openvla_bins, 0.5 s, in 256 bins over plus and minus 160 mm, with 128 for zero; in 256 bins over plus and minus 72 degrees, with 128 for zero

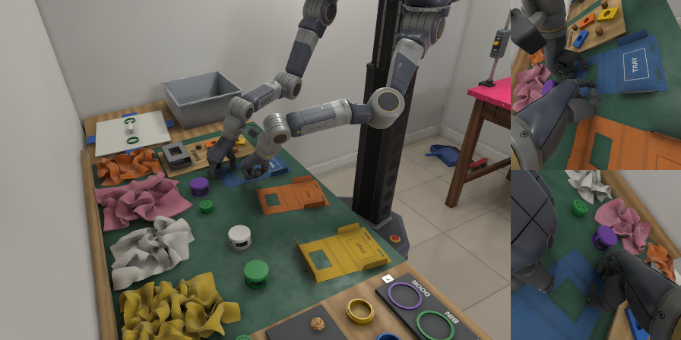R -107 20 1248, 11 81 58, -79 42 -44, 14, tips 17 28 107, 17 70 108, 6 44 74, -10 40 66, -21 39 60. L 20 41 1165, 19 87 47, 76 17 -63, 0, tips 33 -78 95, 30 -113 120, 5 -40 64, -10 -37 59, -22 -38 54. Base. Camera 1523, -6 -83 -56

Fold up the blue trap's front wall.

129 124 125 128 128 128 33 128 128 128 128 126 128 128 128 128 128 128 128 128 128 128 128 128 128 128 128 128 0 128 128 128 127 129 128 128 128 128 128 128 128 128 128 128 128 128 128
